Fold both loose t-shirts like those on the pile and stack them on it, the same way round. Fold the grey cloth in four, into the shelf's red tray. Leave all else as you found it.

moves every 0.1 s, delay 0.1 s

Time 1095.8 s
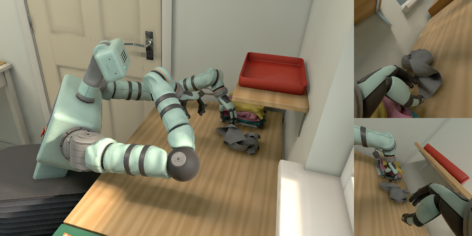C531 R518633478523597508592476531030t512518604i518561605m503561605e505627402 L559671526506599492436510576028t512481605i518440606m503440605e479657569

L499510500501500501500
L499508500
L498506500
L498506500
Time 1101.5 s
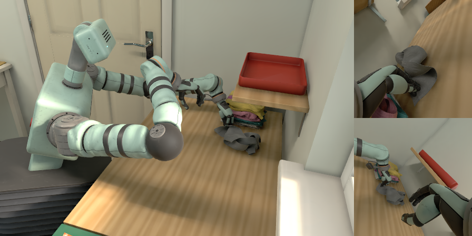C531 R517624477523597508592475531030t512518604i518561605m503561605e496605395 L558678526505600493436508576000t511456603i518460604m503463604e474652563

hold
hold
L497499501500500499500
L496499502
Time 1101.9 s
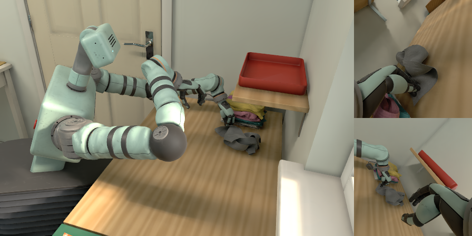C531 R517623478524597509592475531030t512518604i518561605m503561605e496604395 L559677526505600494436508576000t511456603i518459605m503463604e475652564

L490499504500495499500
L483499505499489500500
L479499505499486500500
L478499505500485500500
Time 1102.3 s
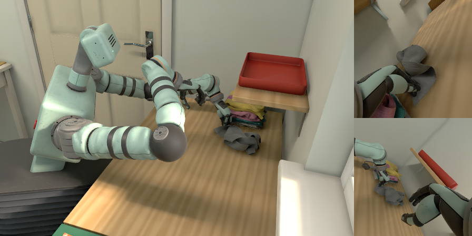C531 R518623478524597509592475531030t512518604i518561605m503561605e496605395 L555677527507600494430509571000t511456603i518459605m503463604e471656569

L478499504500485500500
L478499504499485500500
L478499503499485501500
R499499500 L479499502500486501500
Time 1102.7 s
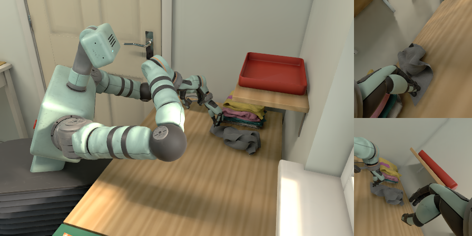C531 R518623478524597509592475531030t512518604i518561605m503561605e496605395 L546677529509600495416510553000t511456603i518460605m503463604e464662578

L480499501500486500500
L480499500500486500500
L479499500500487500500
L479499500499487500500
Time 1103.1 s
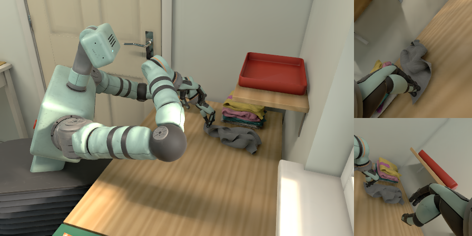C531 R518623478524597508592475531030t512518604i518561605m503561605e496605395 L538677529509600497406510533000t511456603i518460605m503463604e459664582

L480500500499486501500
L480500500500486501500
L485499500500490500500
hold
